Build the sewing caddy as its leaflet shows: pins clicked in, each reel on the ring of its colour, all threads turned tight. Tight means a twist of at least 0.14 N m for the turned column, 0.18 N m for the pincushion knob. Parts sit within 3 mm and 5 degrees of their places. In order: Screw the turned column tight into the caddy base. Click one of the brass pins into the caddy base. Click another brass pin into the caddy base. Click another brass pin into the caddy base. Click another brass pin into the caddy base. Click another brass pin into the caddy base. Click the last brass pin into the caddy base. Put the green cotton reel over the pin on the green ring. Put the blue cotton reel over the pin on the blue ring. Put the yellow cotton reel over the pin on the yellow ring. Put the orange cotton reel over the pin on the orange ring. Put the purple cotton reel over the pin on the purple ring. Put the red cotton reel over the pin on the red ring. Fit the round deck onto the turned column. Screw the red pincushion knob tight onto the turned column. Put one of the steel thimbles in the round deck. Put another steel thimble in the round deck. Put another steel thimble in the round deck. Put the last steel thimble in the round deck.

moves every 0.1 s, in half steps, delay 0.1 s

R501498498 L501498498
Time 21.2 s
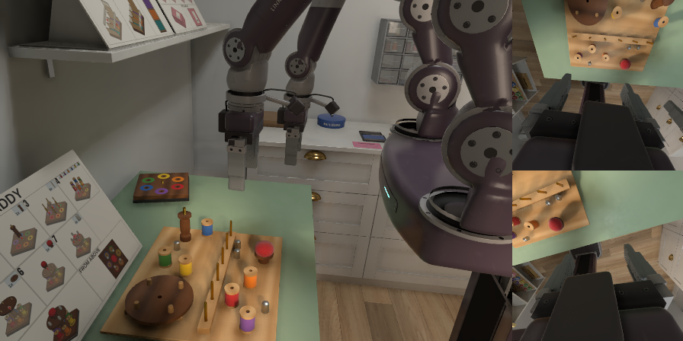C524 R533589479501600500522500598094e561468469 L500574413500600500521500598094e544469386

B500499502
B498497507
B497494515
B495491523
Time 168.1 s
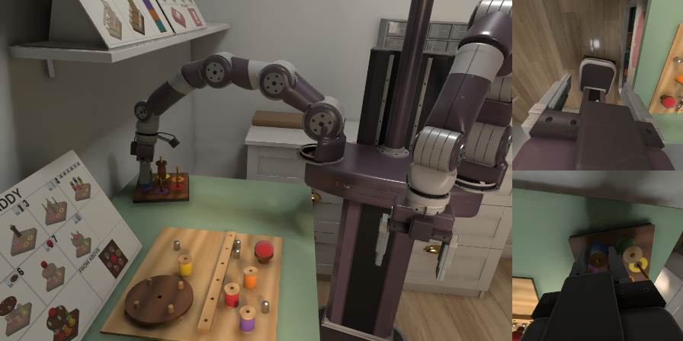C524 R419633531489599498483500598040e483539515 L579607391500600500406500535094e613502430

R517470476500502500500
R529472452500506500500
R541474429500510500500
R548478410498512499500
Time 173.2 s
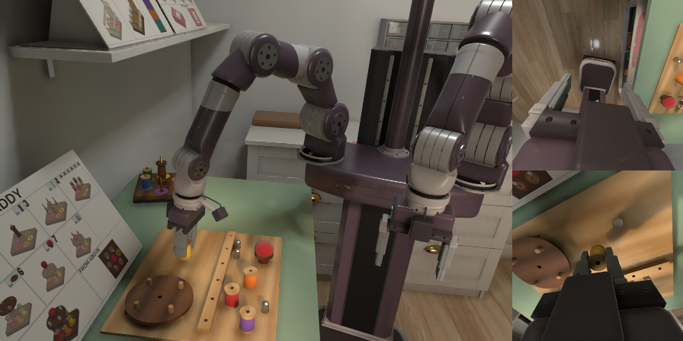C524 R466636444490599503532500595031e505522462 L579607391500600500406500535094e613502430

R479464607502512501500
R478468608503512499500
R477468610503512499500
R476470612503514499500
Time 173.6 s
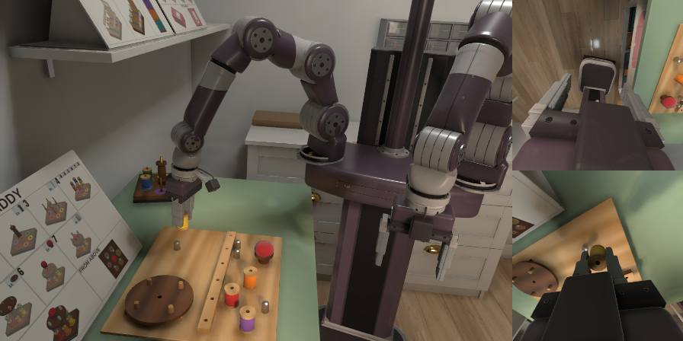C524 R461629469491600503541501591031e504514479 L579607391500600500406500535094e612502430

R476470612503514499500
R476472612503514499500
R476472612502514501500
R476474612502512501500
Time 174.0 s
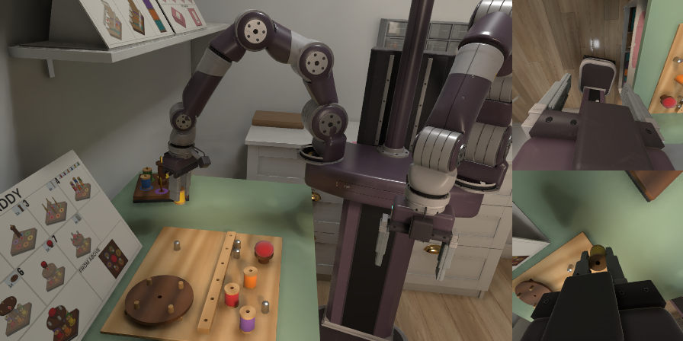C524 R455623491492600504550500587030e503511492 L579607391500600500406500535094e612502430

R476474612502512501500
R476476612502514501500
R476476612503514499500
R474476611503512502500
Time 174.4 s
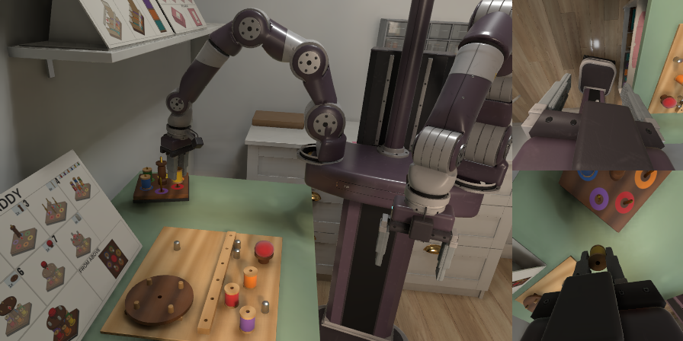C524 R450619512492600505557501582030e503511501 L579607391500600500406500535094e612502430

R474478611503512502500
R471482611503514502500
R468486609502514501500
R462496603502514501500
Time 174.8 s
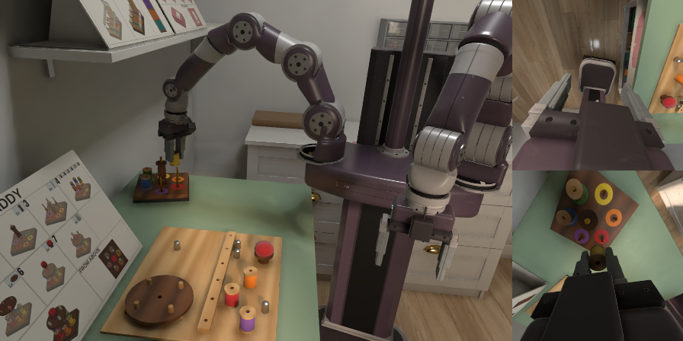C524 R443615534492599506564500577030e500514512 L579607391500600500406500535094e613502430

R456506595502512501500
R451520571502508501500
R453530546502506501500
R464528527502506501500
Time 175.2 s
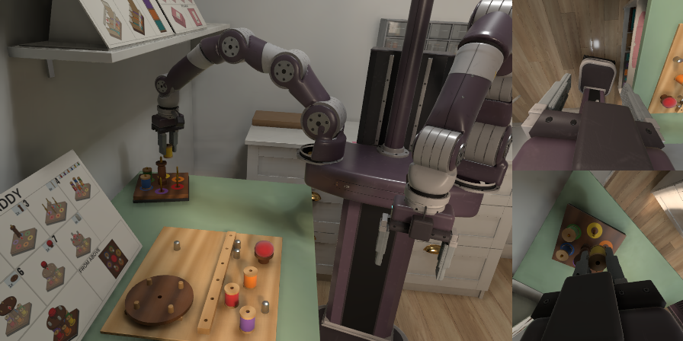C524 R432619552493600507570500571030e491528523 L579607391500600500406500535094e613502430

R476522516
R489512507
R496506502
hold
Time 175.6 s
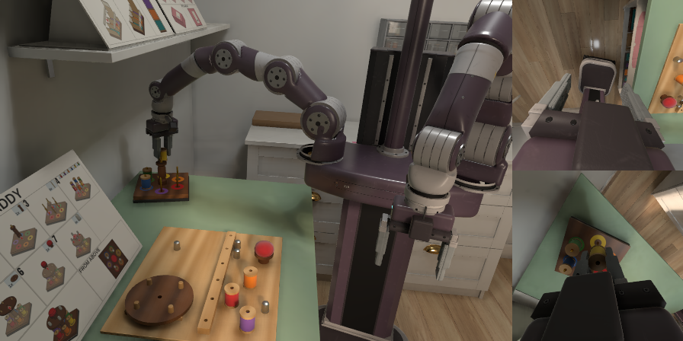C524 R429623555493599507571500570030e489533524 L579607391500600500406500535094e613502430

hold
R503498499
hold
R503500499
R504504498
R502510497503500499500
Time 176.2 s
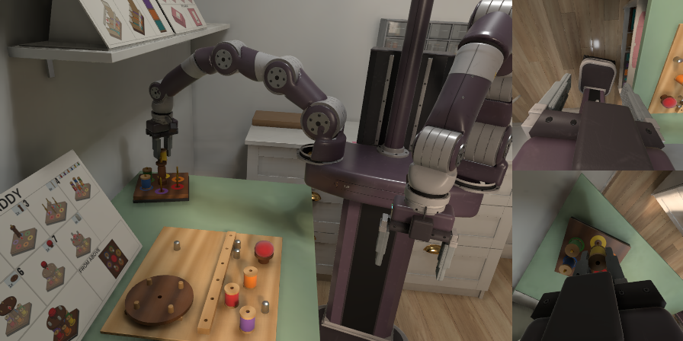C524 R429623554493599507571500570030e489533524 L579607391500600500406500535094e613502430

R502514497
R503516499
R502522501
R502530501
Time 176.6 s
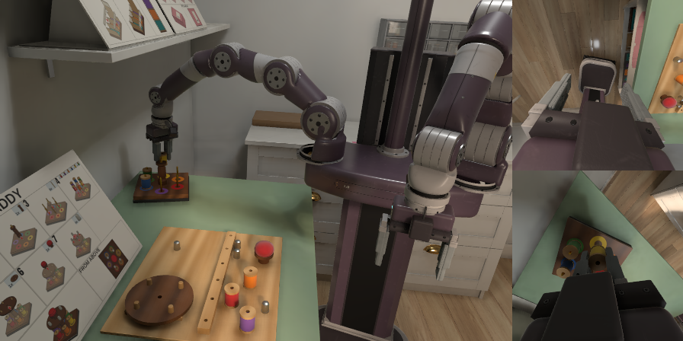C524 R429628554493599509571499570030e488535524 L579607391500600500406500535094e613502430

R503538499
R503540499
R503536499
R500526500
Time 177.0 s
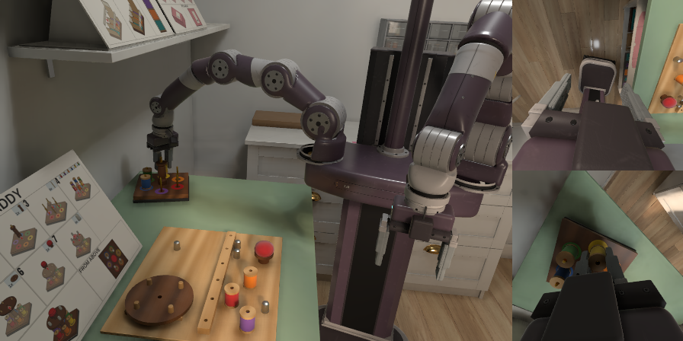C524 R429636554493599509571499570030e486540525 L579607391500600500406500535094e613502430

R502512501
R503502499
hold
hold
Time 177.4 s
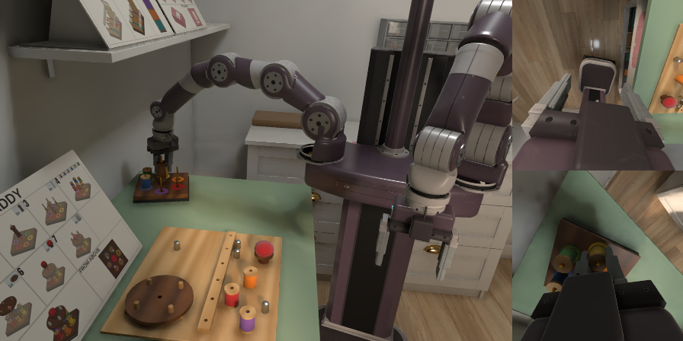C524 R429638554493599509571499570030e486541525 L579607391500600500406500535094e613502430

R503500499500500500510
R503500499500500500509
hold
hold
R502490501
